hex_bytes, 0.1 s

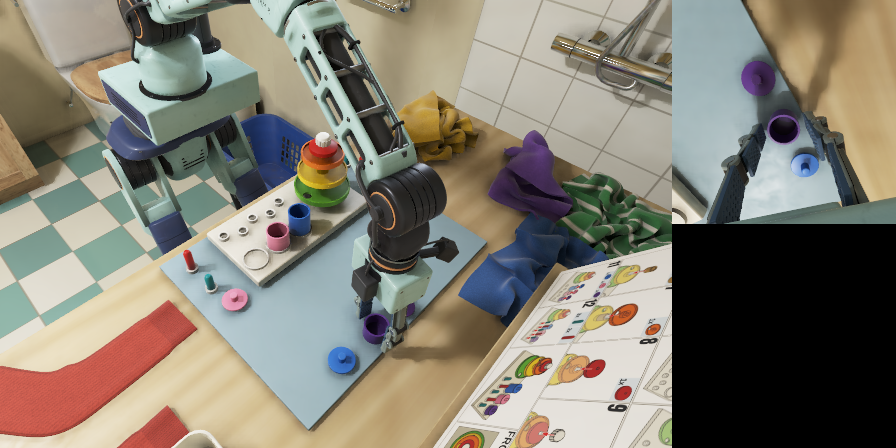R 92 595 331, 0 100 1, 53 0 -85, 57. Base. Camera 634, 3 74 68, 100 -4 0

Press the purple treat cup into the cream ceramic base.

800800800800800800DFC800800800
